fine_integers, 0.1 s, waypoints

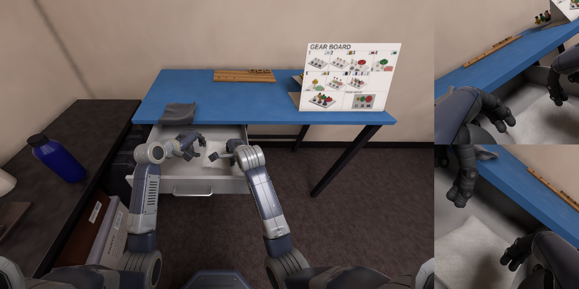R 569 -56 778, 21 7 -97, 97 6 22, 49, tips 15 15 124, 23 79 126, 6 79 125, -10 40 66, -22 39 59. L 574 72 819, 26 -36 -90, -87 31 -37, 29, tips 15 -25 124, 24 -69 126, 6 -69 125, -10 -41 65, -22 -39 59. Base. Head 0 46. Camera 114 0 1323, 70 0 -72, 0 -100 0
56853,-5591,77834,20571,22084,3034,4945,1519,1469,12428,2344,7922,12585,628,7905,12536,-988,3999,6578,-2154,3875,5949,57371,7190,81946,-16950,25333,-7079,2925,1509,-2501,12441,2406,-6920,12582,616,-6933,12521,-983,-4061,6549,-2152,-3940,5924,0,0,0,22,7993

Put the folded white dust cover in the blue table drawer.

57328,-5603,77825,21040,20818,2327,4981,1535,1417,12496,2341,7932,12582,625,7913,12532,-992,3990,6580,-2130,3910,5957,58417,10971,85145,-16940,24483,-7323,3020,1497,-2459,12450,2423,-6936,12584,613,-6940,12517,-985,-4070,6524,-2113,-3931,5871,-36,-15,0,123,7968
